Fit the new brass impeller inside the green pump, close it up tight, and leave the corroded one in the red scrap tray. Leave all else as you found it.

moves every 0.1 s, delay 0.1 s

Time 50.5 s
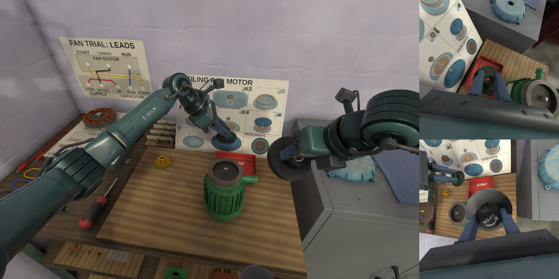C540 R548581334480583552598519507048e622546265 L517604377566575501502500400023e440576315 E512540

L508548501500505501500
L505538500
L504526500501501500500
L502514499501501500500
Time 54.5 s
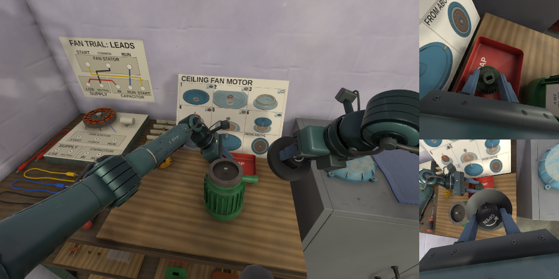C540 R548581334480583552598519507048e622546265 L521634378566575497495500400042e452579314 E512540

L495476501500496500500e483505499
L487477503500491500500
L480482503500486500500
L471490505500480500500
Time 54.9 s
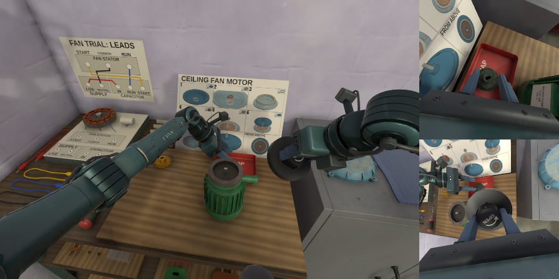C540 R548581334480583552598519507048e622546265 L518625379566575503504500400042e442582312 E512540

L466497505500476500500
L462501505500474499500
L462501505500474499500
L460502505500473499500e469511480
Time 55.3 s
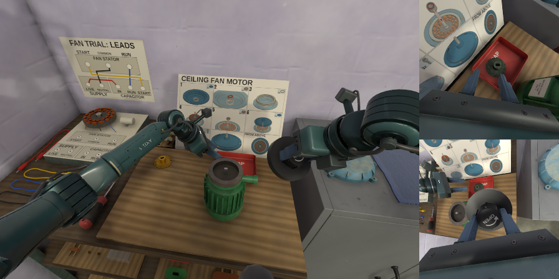C540 R548581334480583552598519507048e622546265 L503624381561575525537501407042e425587305 E512540

L460502506500473500500e474510480
L459503505500473500500
L459502505500473500500
L459502504500473500500
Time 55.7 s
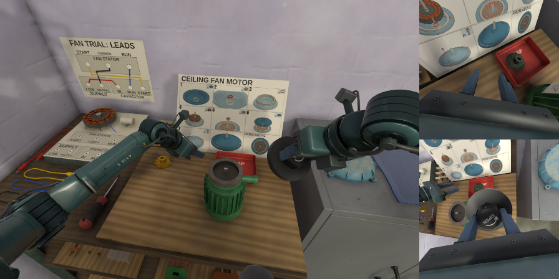C540 R548581334480583552598519507048e622546265 L487625383547575546569501428042e415591297 E512540

L459502504500473500500
L459503504500473500500
L459503503500473500500
L462502503500475500500
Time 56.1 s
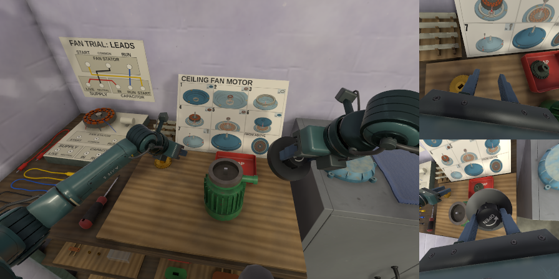C540 R548581334480583552598519507048e622546265 L470625385526575561591501460042e410593291 E512540

L468501502500479500500
L477501501500485500500
L486501500500491500500
L493501500500495500500
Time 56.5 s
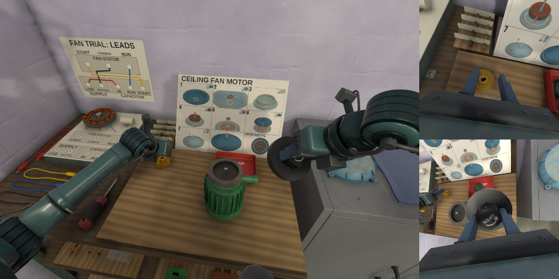C540 R548581334480583552598519507048e622546265 L458626385510575566599500485042e409595289 E512540

hold
L500500500
hold
hold
hold
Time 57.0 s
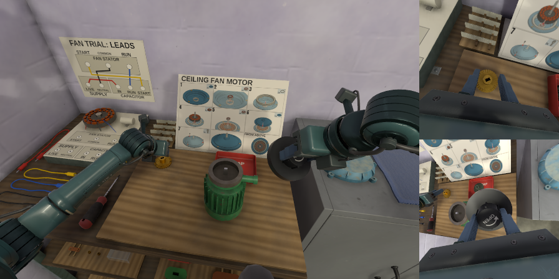C540 R548581334480583552598519507048e622546265 L456626385508575566599500488042e409595289 E512540

L501504501
L501509501
L501514502
L500517502
L500516501
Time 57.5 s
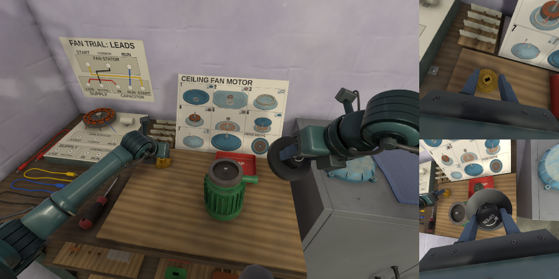C540 R548581334480583552598519507048e622546265 L457630386508575566599500488042e411596288 E512540

L500514500
L501510500
L501508500
L500504500
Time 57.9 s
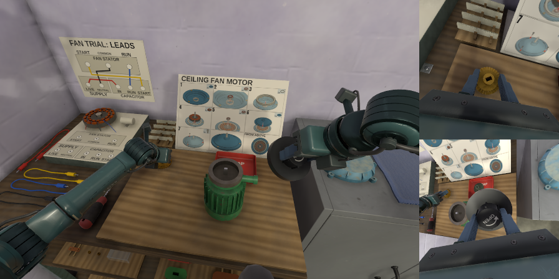C540 R548581334480583552598519507048e622546265 L457635386508575566599500488042e412597288 E512540

hold
hold
L500499500500500500460
L500500500500500500460
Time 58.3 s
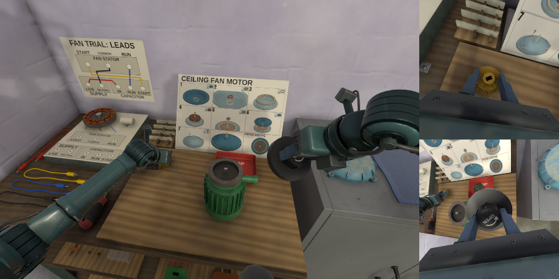C540 R548581334480583552598519507048e622546265 L457636386508575566599500488039e412597288 E512540

L500500500500500500461
hold
hold
hold
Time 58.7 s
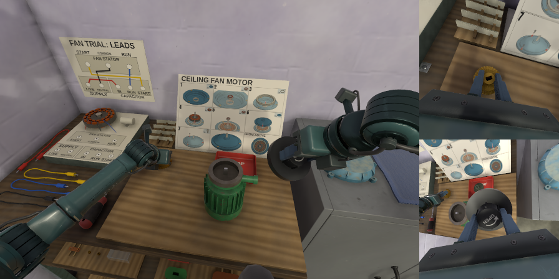C540 R548581334480583552598519507048e622546265 L457636386508575566599500488023e412597288 E512540

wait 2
L500495500
L500490499
L503480498500501500500
L508473493500503500500
L516466486500505500500
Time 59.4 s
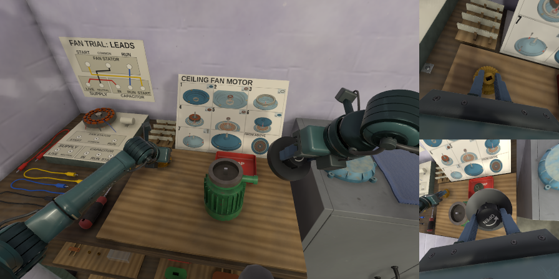C540 R548581334480583552598519507048e622546265 L458631386508575565599500487023e410596288 E512540

L523463480500507500500
L530461474500510500500
L534461470500512500500
L537462468500512499500
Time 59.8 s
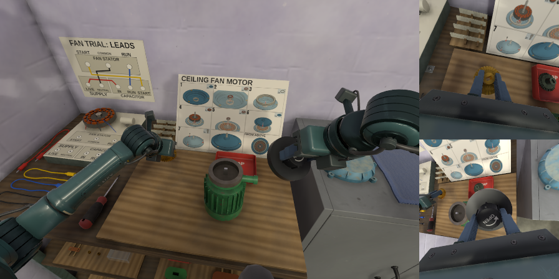C540 R548581334480583552598519507048e622546265 L468616376516575564597500476023e409594290 E512540

L537462468500512499500
L537462468500513500500
L538462467500513500500
L539465467500513500500
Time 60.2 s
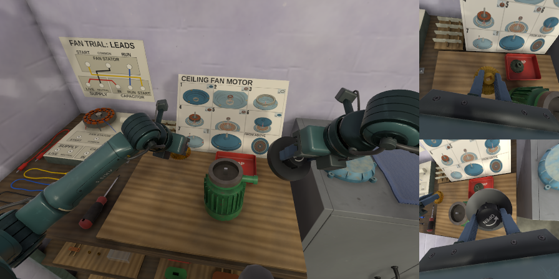C540 R548581334480583552598519507048e622546265 L482600363527575560591500459023e412592294 E512540

L541469467500512500500
L544477468500512500500
L545486469500512499500e531503512
L541496474500511499500
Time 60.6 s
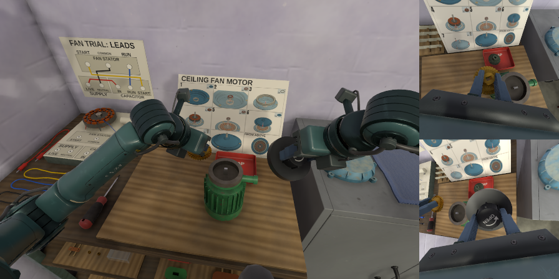C540 R548581334480583552598519507048e622546265 L499589349536575555583501444023e422591301 E512540

L534503479500508500500
L523507486500505500500
L513509492500503500500
L505508497
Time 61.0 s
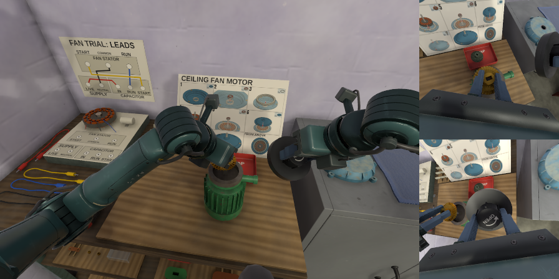C540 R548581334480583552598519507048e622546265 L512590342542575551577500436023e429593301 E512540

L501505499
L499502500
hold
hold
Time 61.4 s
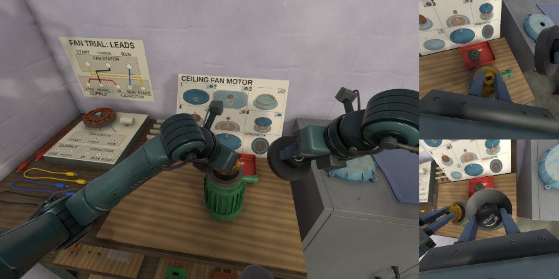C540 R548581334480583552598519507048e622546265 L512592341543575550576500435023e429593301 E512540

hold
L500501500
L500502500
L500503500
L500504500
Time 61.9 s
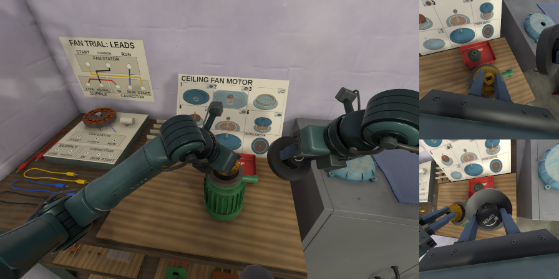C540 R548581334480583552598519507048e622546265 L512593341542575550576500435023e428594300 E512540

L500505499
L500506499
L500506499
L500506500
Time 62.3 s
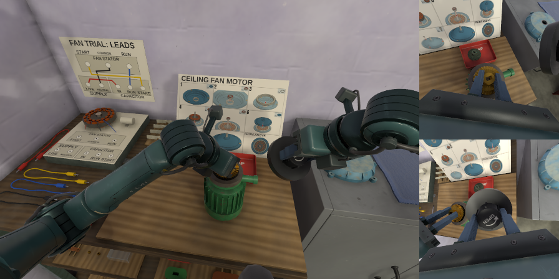C540 R548581334480583552598519507048e622546265 L512596341543575551576500435023e427595299 E512540

L500506500
L500506500
hold
hold
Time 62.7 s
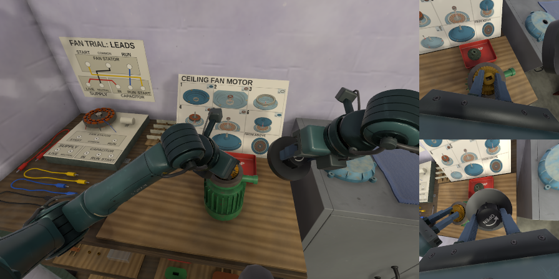C540 R548581334480583552598519507048e622546265 L512597341543575551576500435023e427595299 E512540

hold
L500505500
L500508500
L500511500
L500514500
L500515500
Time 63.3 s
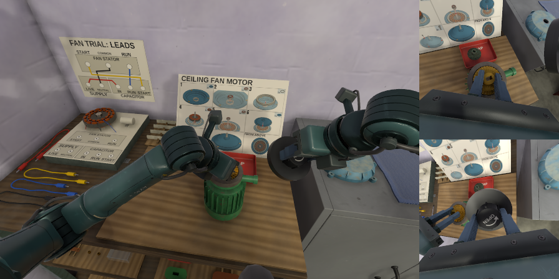C540 R548581334480583552598519507048e622546265 L512598341543574551576500435023e426596297 E512540

L500515500
L500513500
L499514500
L499515500
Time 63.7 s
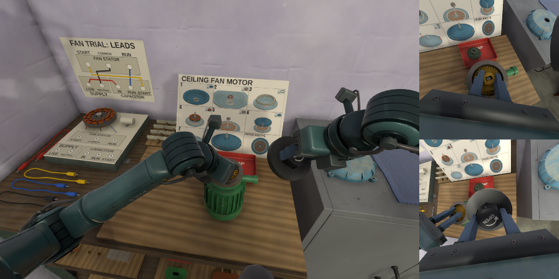C540 R548581334480583553598519507048e622546265 L513600342544573552576500435023e425597297 E512540

hold
hold
L500507500
L500501500
